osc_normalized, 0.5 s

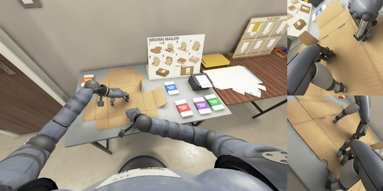R 393 36 -2, 6 3 -100, 90 44 7, 28, tips 17 16 107, 16 75 108, 6 43 74, -10 40 66, -21 39 59. L 523 112 16, 2 1 -100, -27 96 1, 86, tips 13 0 126, 19 -98 126, 2 -104 124, -12 -100 122, -27 -98 105. Base. Head -6 54. Camera 118 -9 628, 59 -6 -81, -11 -99 0

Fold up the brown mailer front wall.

[0.016, 0.005, 0.057, 0.139, -0.265, 0.003, 0.73, -0.001, 0.012, -0.005, 0.000, 0.000, 0.000, 0.000, 0.000, 0.000, 0.000, 0.000, 0.000, 0.000, 0.000, 0.000, 0.000, 0.000, 0.000, 0.000, 0.000, 0.000, -0.49, 0.001, 0.017, 0.000, -0.001, -0.007, -0.001, 0.000, 0.000, 0.000, 0.000, 0.000, 0.000, 0.000, 0.000, 0.000, 0.000, 0.000, 0.000, 0.000, 0.000]
